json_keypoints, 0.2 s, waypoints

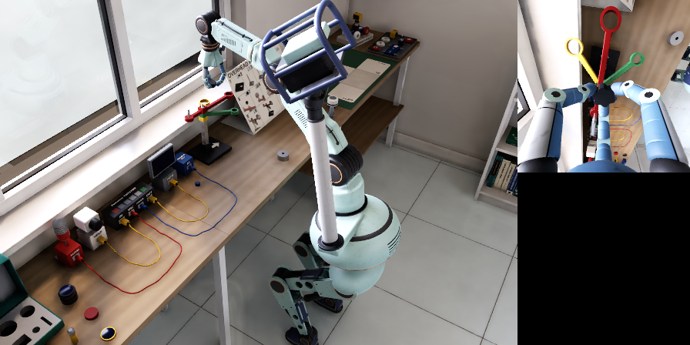R 571 -54 326, 3 -2 -100, -91 41 -4, 25, tips 0 -21 145, 18 10 145, -18 10 146. Base. Camera -570 1320 1309, 43 -65 -63, -83 -55 0
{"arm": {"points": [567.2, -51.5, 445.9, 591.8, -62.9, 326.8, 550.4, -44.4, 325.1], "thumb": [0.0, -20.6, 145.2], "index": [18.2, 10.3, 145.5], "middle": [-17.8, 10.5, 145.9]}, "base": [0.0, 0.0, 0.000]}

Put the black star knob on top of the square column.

{"arm": {"points": [566.7, -51.7, 446.2, 584.5, -60.1, 326.9, 556.6, -47.6, 325.7], "thumb": [-1.0, 1.4, 133.2], "index": [-12.7, -4.1, 125.5], "middle": [14.1, -7.6, 121.2]}, "base": [1.2, 16.5, 0.000]}
